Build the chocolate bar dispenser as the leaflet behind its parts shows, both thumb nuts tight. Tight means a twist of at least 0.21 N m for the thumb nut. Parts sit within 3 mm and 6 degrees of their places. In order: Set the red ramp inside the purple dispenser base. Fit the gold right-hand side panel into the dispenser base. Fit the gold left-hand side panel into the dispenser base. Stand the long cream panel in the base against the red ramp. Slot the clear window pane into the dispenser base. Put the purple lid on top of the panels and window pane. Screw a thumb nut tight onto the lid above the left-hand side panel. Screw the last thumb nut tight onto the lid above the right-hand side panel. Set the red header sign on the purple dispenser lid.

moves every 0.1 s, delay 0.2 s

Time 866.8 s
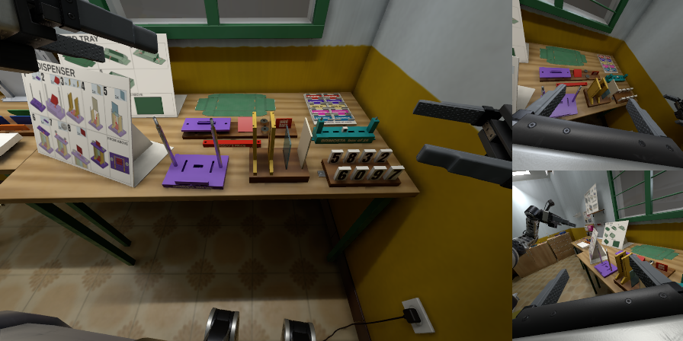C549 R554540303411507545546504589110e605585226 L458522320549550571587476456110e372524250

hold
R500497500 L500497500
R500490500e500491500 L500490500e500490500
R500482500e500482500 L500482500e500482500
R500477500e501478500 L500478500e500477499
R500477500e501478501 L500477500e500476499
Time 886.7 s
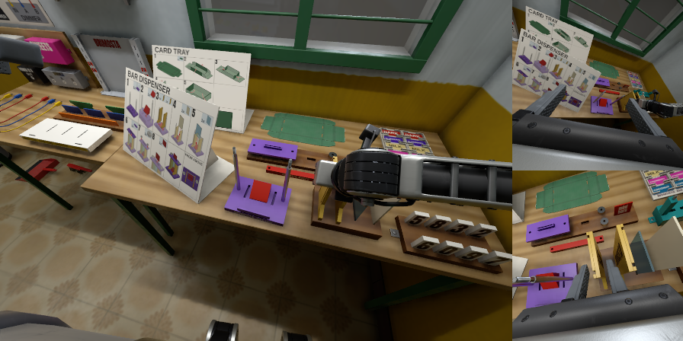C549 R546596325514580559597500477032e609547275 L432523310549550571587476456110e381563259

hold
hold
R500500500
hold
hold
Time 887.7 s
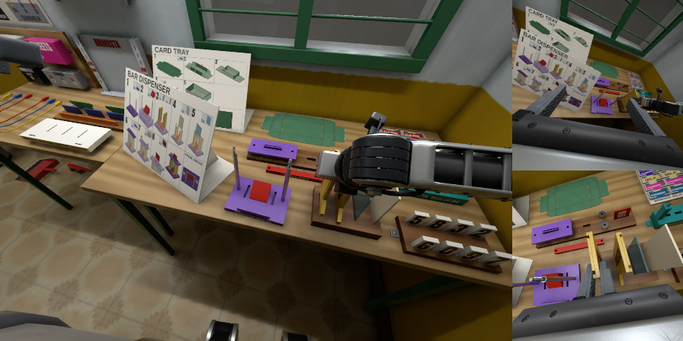C549 R545585325514580558597500476010e608542277 L432523310549550571587476456110e381563259

R477452503500501500500e477467523
R474455503500502500500e475456521
R471456504e473446516
R470457504501501500500e470443510
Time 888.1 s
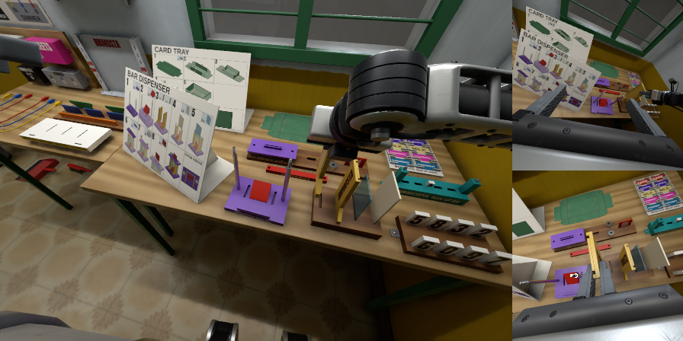C549 R535563326515580558597500475010e598527286 L432522310549550571587476457110e381562259

R470460503501502500500e470451506 L500500500
R472470503e471464504
R474485503500501500500e474476504
R478508503500501500500e478493507
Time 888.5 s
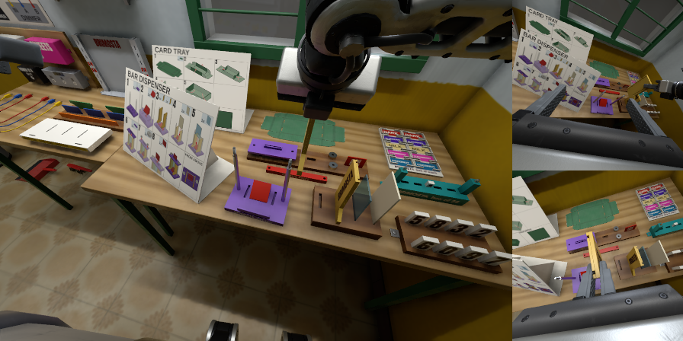C549 R522547327517580558596500472010e585507290 L432523310549550571587476456110e382563259

R482528503e482509510
R487543502e486519511
R491550501
R494552501500501501500
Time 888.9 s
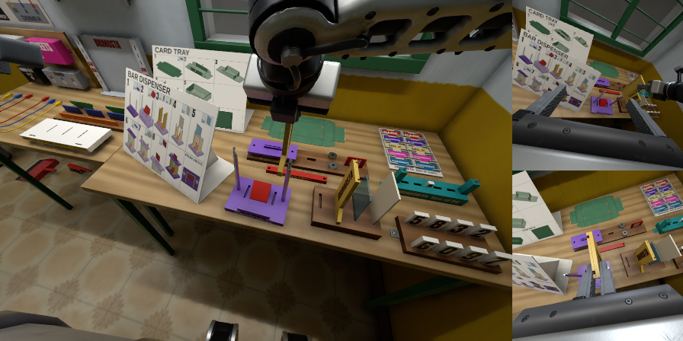C549 R514557328517580558596500471010e577508294 L432523310549550571587476456110e381563259

R496552500
R498552500500500500500
R499550500
R499542499
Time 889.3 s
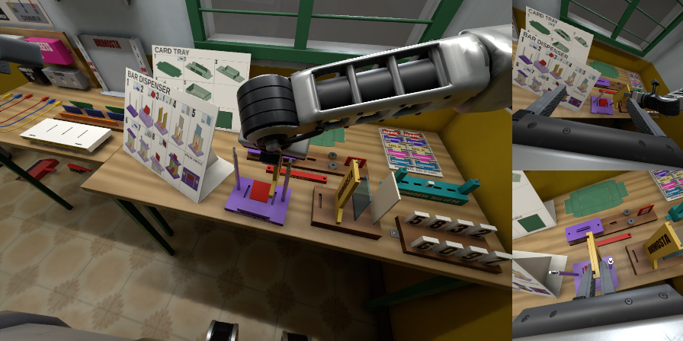C549 R512581329518580558596500470010e573521297 L432523310549550571587476456110e381563259

R500531499e494514502
R500516500e497505501
R500504500e500502500
hold
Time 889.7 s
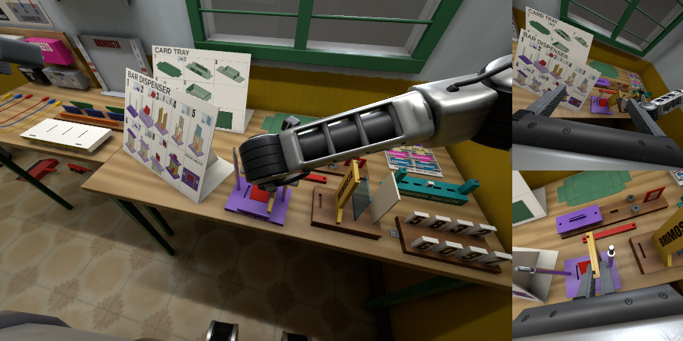C549 R512595329518580558596500471010e571528298 L432523310549550571587476456110e382563259

hold
hold
hold
hold
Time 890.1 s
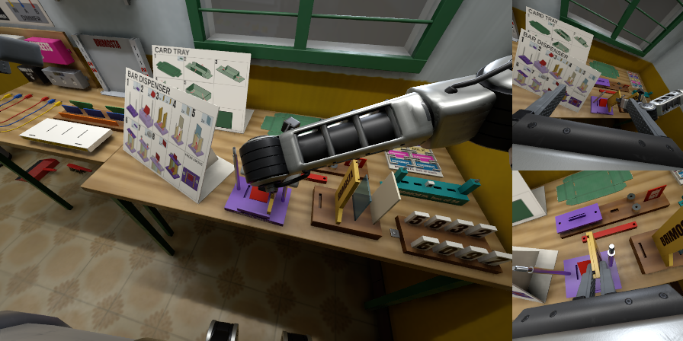C549 R512595329517580557596500471010e571528298 L432523310549550571587476456110e381563259

R500501500
R500502500
R499504499
R499505499
R500505500
R500505500
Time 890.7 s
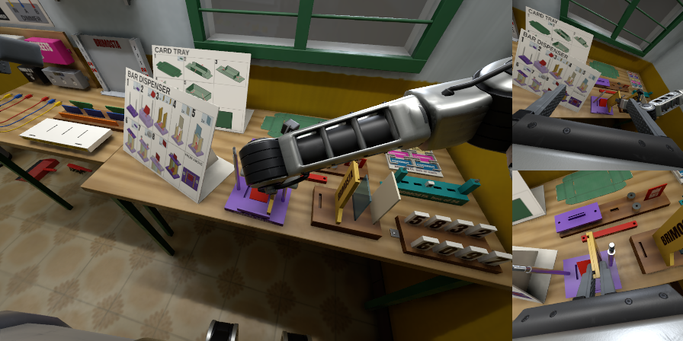C549 R512596328517580557596500471010e571529298 L432523310549550571587476456110e381563259

R500505500
R500504500
R500502500
R500501500
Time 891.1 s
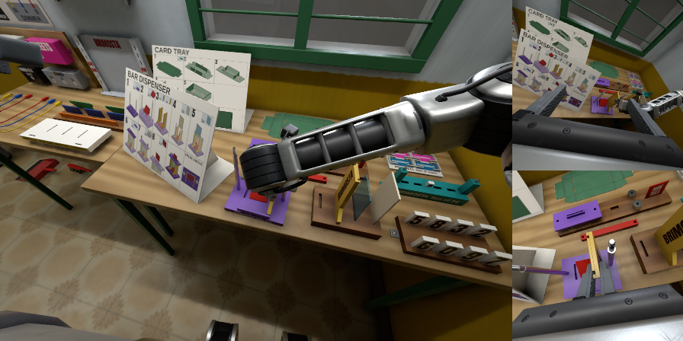C549 R512598329517580557596500471010e571531298 L432523310549550571587476456110e381563259

hold
hold
R500501500500500500510
R500501500500500500509
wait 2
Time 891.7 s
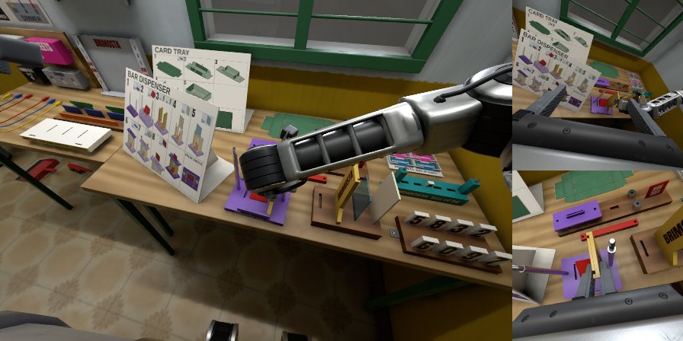C549 R512599329518580557596500471019e570531298 L432523310549550571587476456110e381563259

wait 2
R500488500
R501475500
R503465500
R508462499500500500513
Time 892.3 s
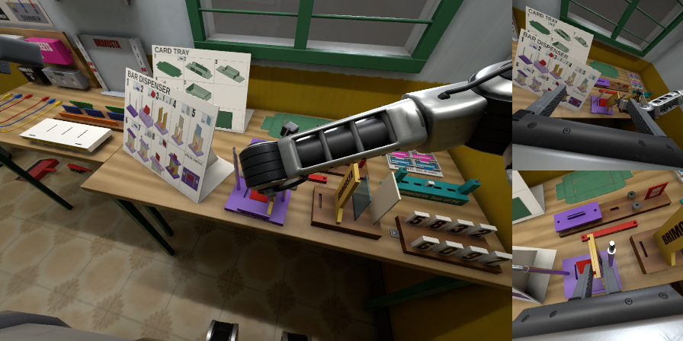C549 R512593329518580558596500471019e572528298 L432523310549550571587476456110e381563259

R520466497
R532476495500499500500e533480486
R541487494500498500500
R546495493
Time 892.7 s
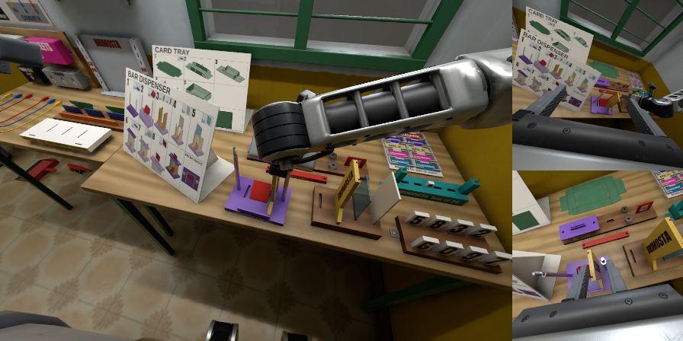C549 R521579327517580558596500471032e582519294 L432522310549550571587476456110e381562259

R548501493500498499500
R548505493
R548508493500499500500e544504464
R545509493500498500500e541504461
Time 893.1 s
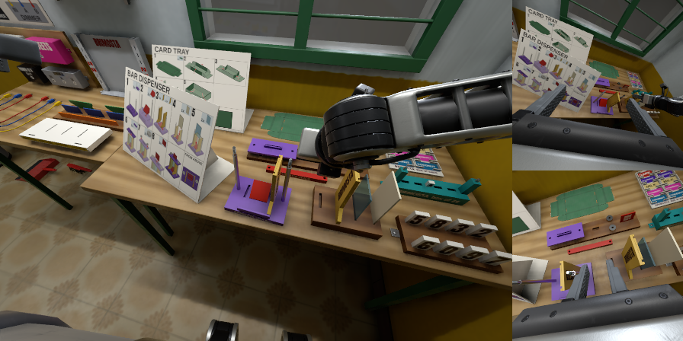C549 R541578324516580558597500474032e602519282 L432522310549550571587476456110e381562259

R535509494
R524509496
R512506499
hold
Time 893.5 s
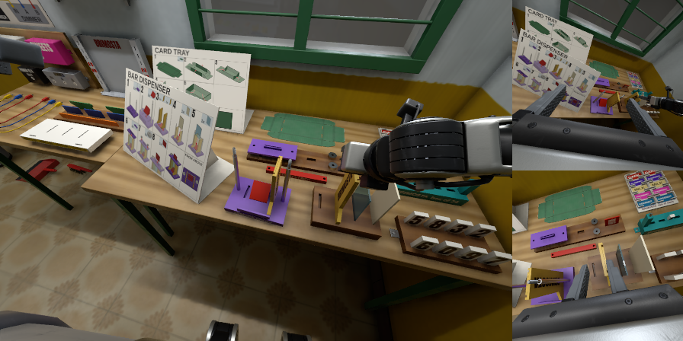C549 R557583322514580559597500476032e616522269 L432523310549550571587476456110e382563259

R500501500
hold
hold
hold
R500512500
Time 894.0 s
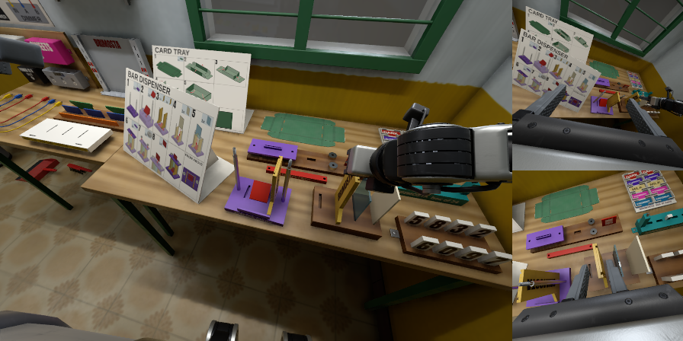C549 R558584322515580559597500476032e616522268 L432523310549550571587476456110e382563259

R500523500499500500500
R501527500
R500524500
R500515500
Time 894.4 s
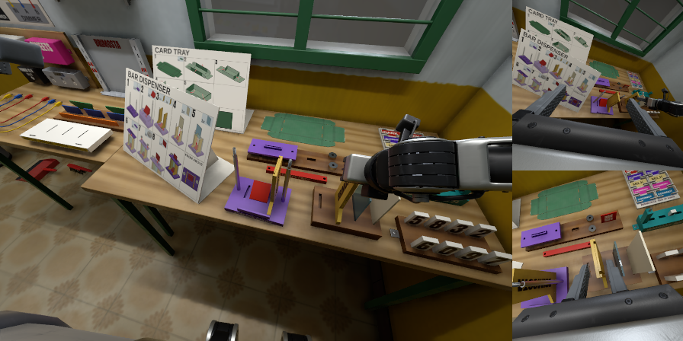C549 R558590322515580558597499476032e616525269 L432523310549550571587476456110e382563259

R500504500
hold
R500499500500500500468
R500500500
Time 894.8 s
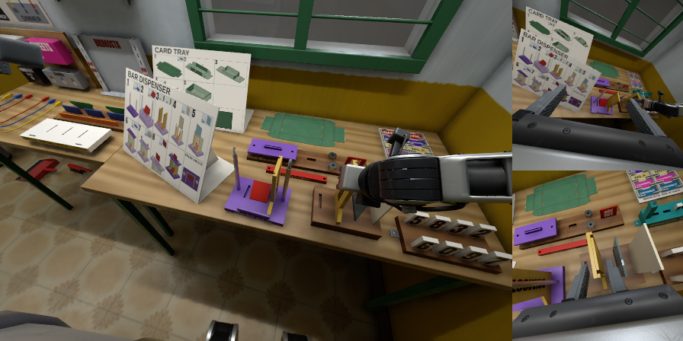C549 R558595322515580558597500476032e615529270 L432523310549550571587476456110e382563259

Re499497501
hold
hold
hold
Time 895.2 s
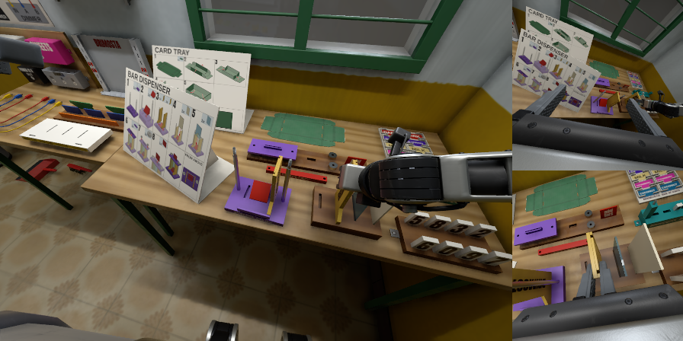C549 R558595322515580558597500476010e615528270 L432523310549550571587476456110e381563259

R500487500
R500472500
R498459501
R495452501e500475496
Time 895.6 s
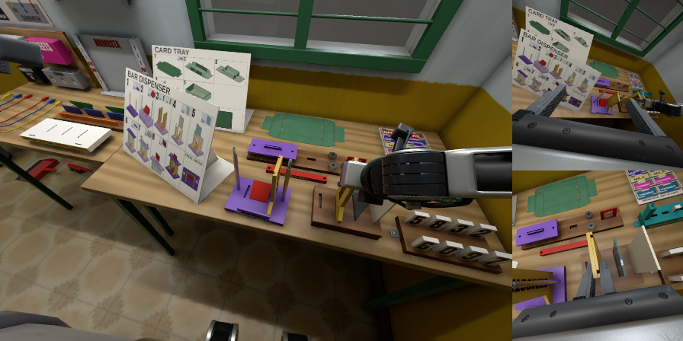C549 R558589322515580558597500476010e616525269 L432523310549550571587476456110e381563259

R491449502e497472499
R487450503e492472503
R481453504e486473509
R475455506501501500500e480475515
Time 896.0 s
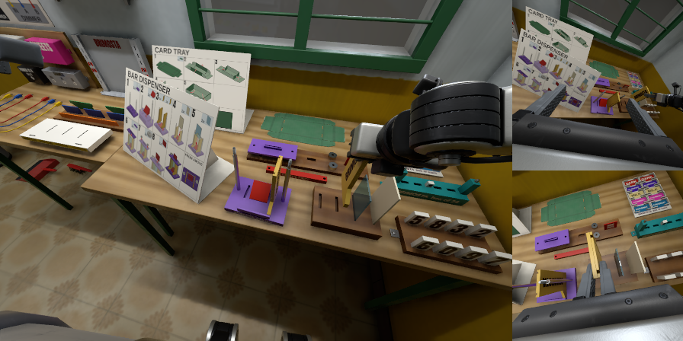C549 R554568322515580558597500476010e614514268 L432523310549550571587476456110e381563259

R469460507e473475519
R463466508500501500500e467475522
R458474509500501500500e461478524
R454481510501501500500e456483524
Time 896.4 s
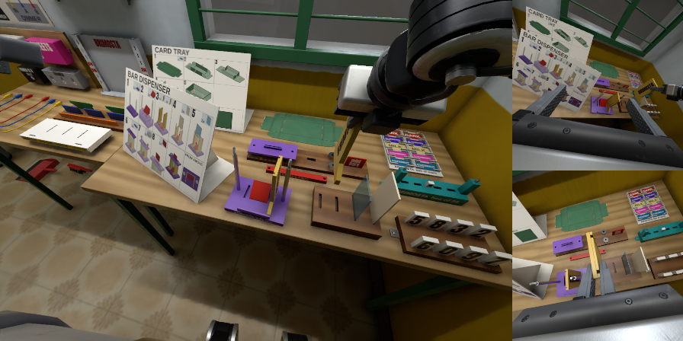C549 R541550325515580558597499475010e603503276 L432523310549550571587476456110e381563259

R451488510501501500500e453488523
R450494510500501501500e451492521
R451503511500501501500
R453512510501501500500
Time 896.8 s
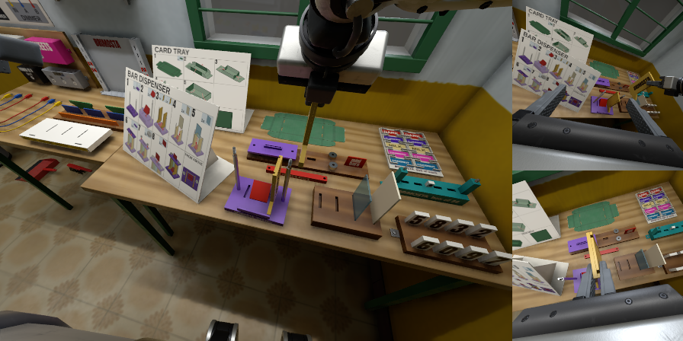C549 R523544329517580557596499473010e587497284 L432522310549550571587476457110e381562259

R457523509501501500500
R462532508
R470540506500501500500
R478545505
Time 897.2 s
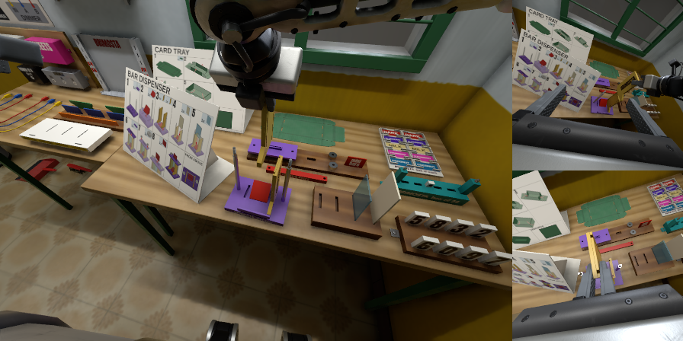C549 R502551333517580557596500471010e566498292 L432522310549550571587476457110e381562259

R484549504
R488550502
R492550501
R495549501
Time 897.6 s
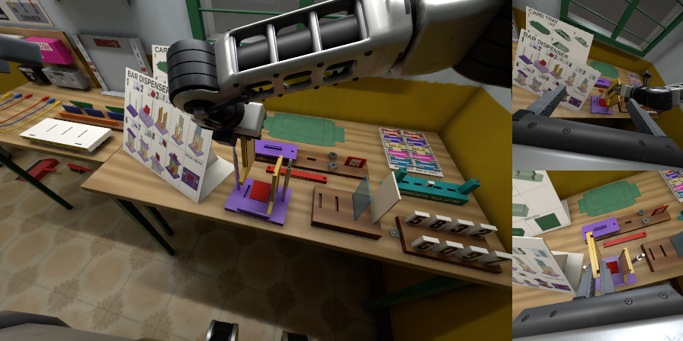C549 R492575335518580557595499470010e552512298 L432522310549550571587476457110e381562259

R498541500e492521503
R499530499e494513501
R500516499
hold
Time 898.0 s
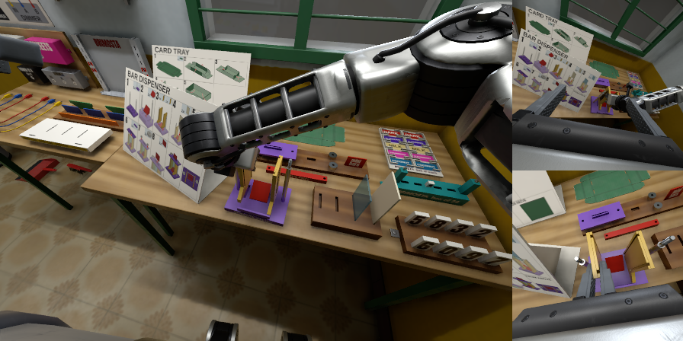C549 R491593335518580557596500470010e548521299 L432522310549550571587476456110e381562259

hold
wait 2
R500500500
R500501500
R500503500
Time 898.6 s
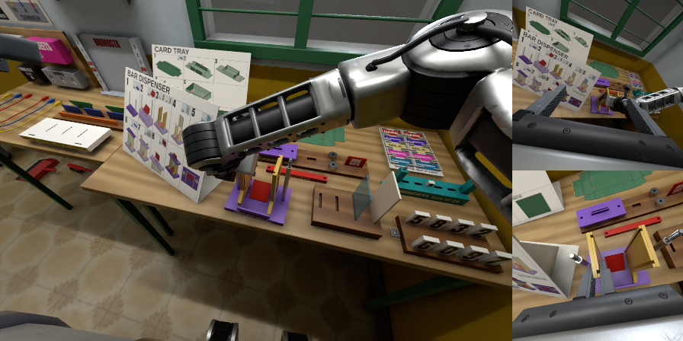C549 R491594335518580557596500471010e548522299 L432522310549550571587476456110e381562259

R500504499
R500504499
R500504500
R500504500
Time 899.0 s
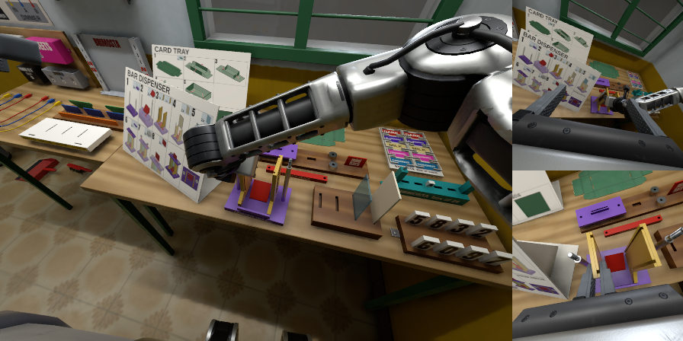C549 R491595335518580557596499471010e547522299 L432522310549550571587476456110e381562259

R500504500
R500504500
R500504500
R500503500
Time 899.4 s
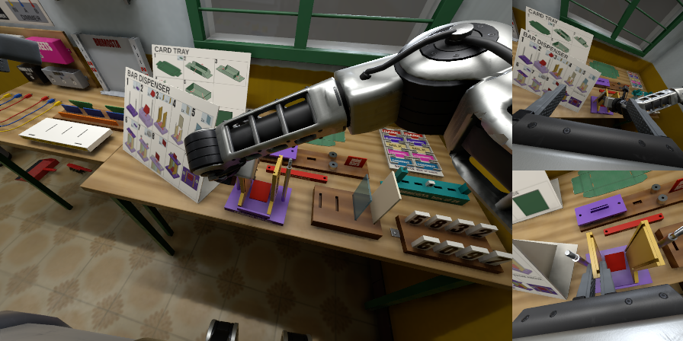C549 R491597335518580557596500471010e547523299 L432522310549550571587476456110e381562259

hold
hold
R500500500
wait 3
R500500500500500500510
R500500500500500500509
hold
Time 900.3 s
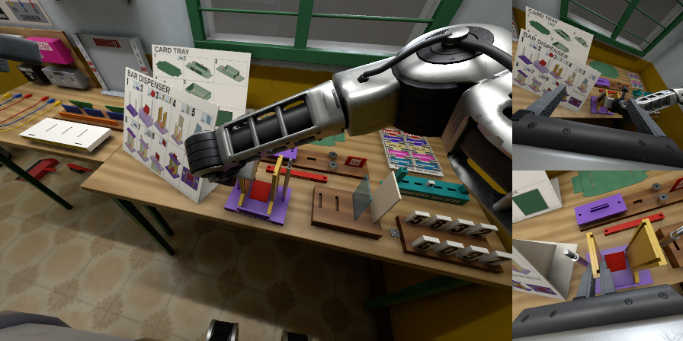C549 R491598335518580557596499471010e547524299 L432522310549550571587476456110e381562259

hold
hold
hold
hold
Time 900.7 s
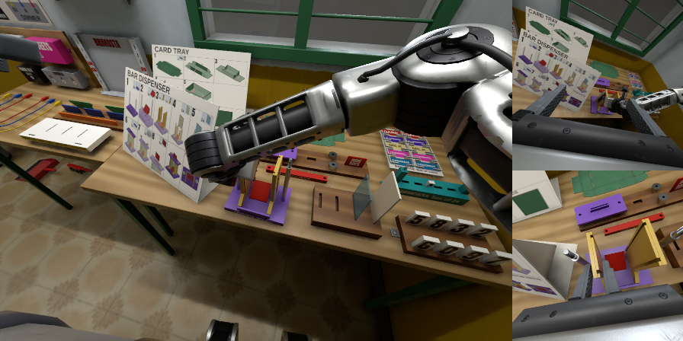C549 R491598335518580557596499471019e547524299 L432522310549550571587476456110e381562259

R500488500
R501475500500500501500
R504468499
R510467498
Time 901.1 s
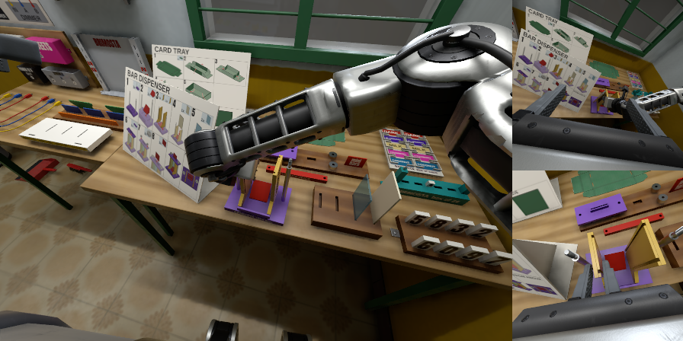C549 R491596335518580557596499471019e547523299 L432522310549550571587476456110e381562259

R524471497
R537477495500499500511
R545485494
R549491493501499500500e547487489
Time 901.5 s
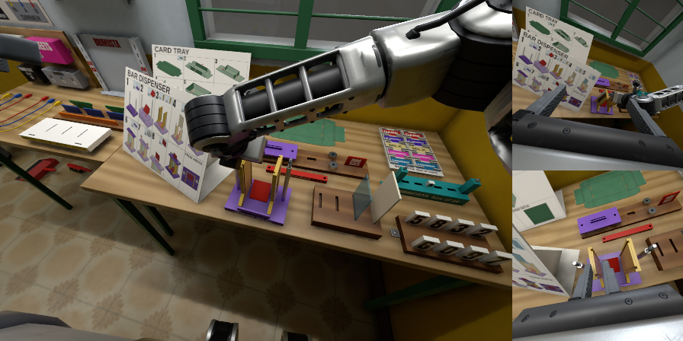C549 R499581334517580557596500471019e560513298 L432522310549550571587476456110e381562259

R550496493e548489486
R550498493500499500500
R550500493
R550502492
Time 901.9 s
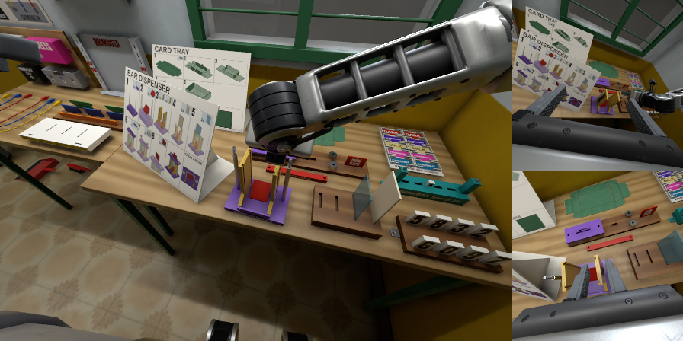C549 R517577331516580558596501472030e576509294 L432522310550550571587476456110e381562259

R550502493501499500500e545501471
R550503493e545502466
R550504492500499500500e544506462
R550505493e542509458
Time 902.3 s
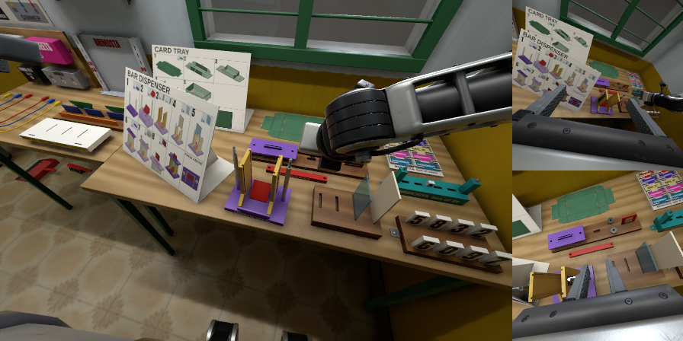C549 R542578328514579559597502474030e603509279 L432522310549550571587476456110e381562259

R550506493e537512456
R549507492500499500500
R549509492e532526448
R547512493501499500500e524526450
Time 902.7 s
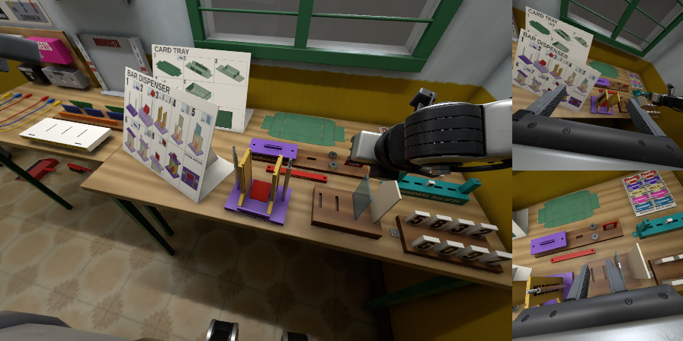C549 R564580325514579559597502475030e620515259 L432522310549550571587476456110e381562259

R536516495e514518464
R523516497e506514480
R511510499e504509489
hold
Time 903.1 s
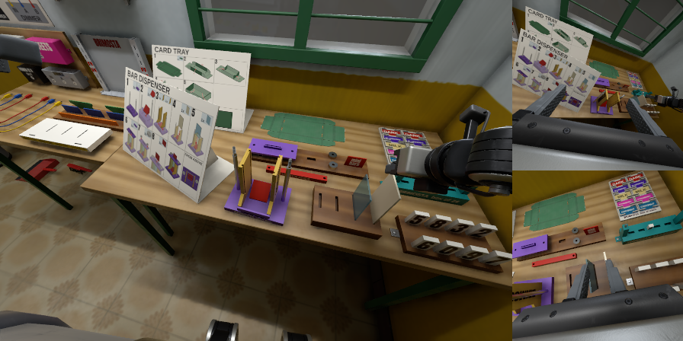C549 R581585322512579560597503477030e627522245 L432522310549550571587476456110e381562259

R500500500
hold
hold
R500511501
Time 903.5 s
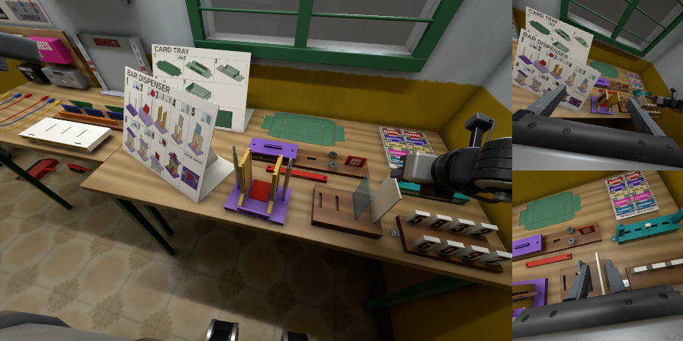C549 R584587322513579560597502477030e628524242 L432522310549550571587476456110e381562259

R500523501
R500527500
R500524500e499510507
R500514500e499508504
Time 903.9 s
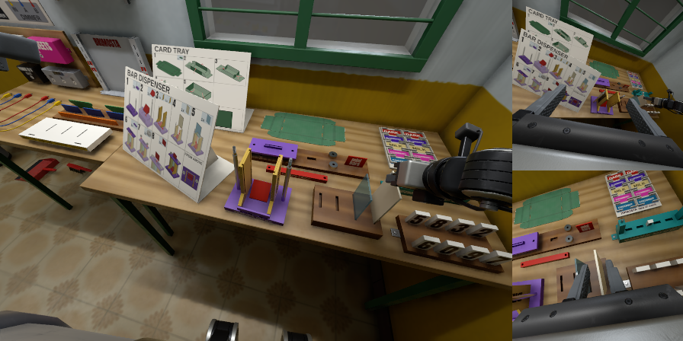C549 R584595322513579560597502477030e628526244 L432522310549550571587476456110e381562259

hold
hold
R500500500500500500470
R500500500
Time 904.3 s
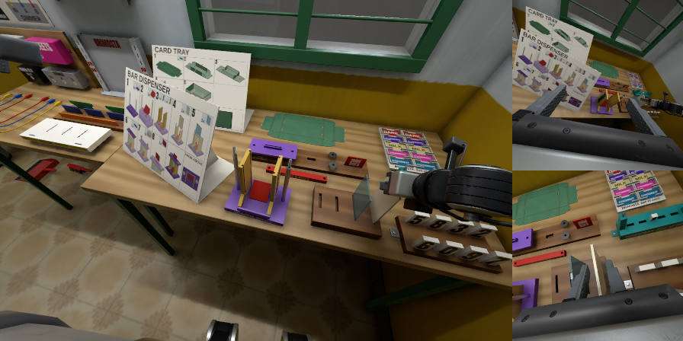C549 R584599322513579560597502477030e627529245 L432522310549550571587476456110e381562259

hold
hold
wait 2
R500486500
R500471500
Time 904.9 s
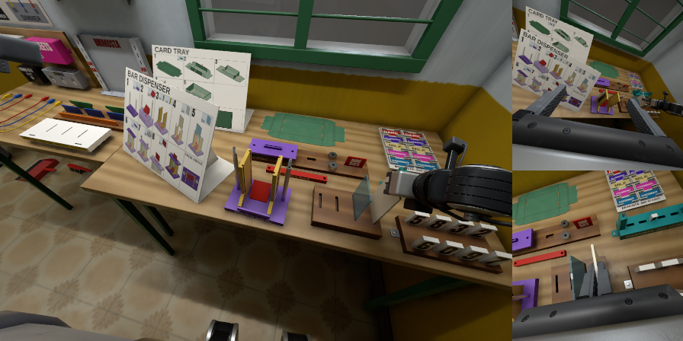C549 R584599322513579560597502477003e627529245 L432522310549550571587476456110e381562259

R498458500
R496451501500498500500
R491448503500495500500
R486449505500492500500e498482500
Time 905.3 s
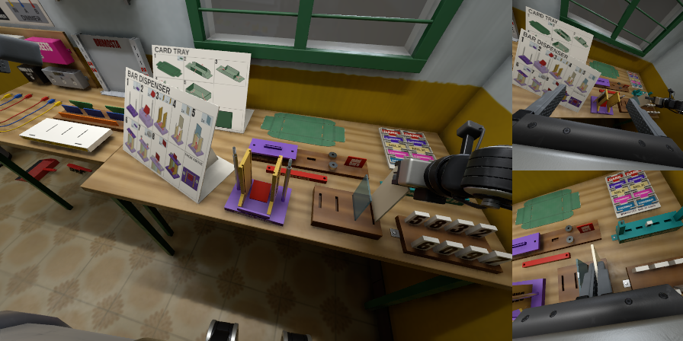C549 R583585322512579560597502477003e628525241 L432522310549550571587476456110e381562259

R479452507500489500500e496481507
R472456509500486499500e495482513
R468466510500483499500e494485516
R466475511501482500500e492486517
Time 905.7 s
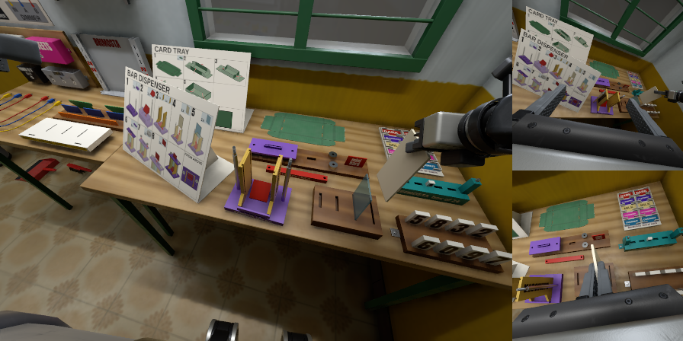C549 R576563324504579561600502491003e627518244 L432522310549550571587476456110e381562259

R465482511501482501500e492486516
R465487510500481500500e491489518
R466492510500481500500e490491519
R466495510500482500500e490494520
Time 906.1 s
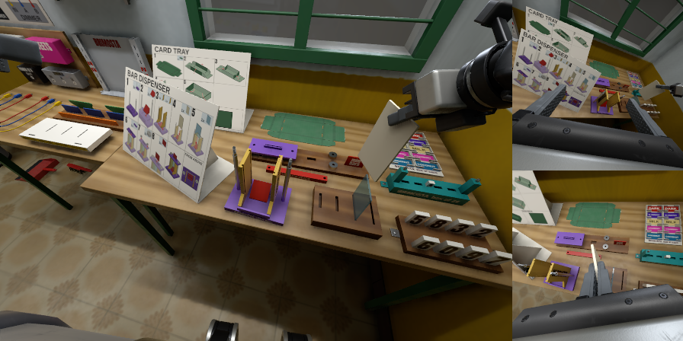C549 R560553329487579561598502518003e623512252 L432522310549550571587476457110e381562259

R466498509501482500500e489496521
R465500509501482500500e488496521
R466501509500482500500
R466502509500482500500
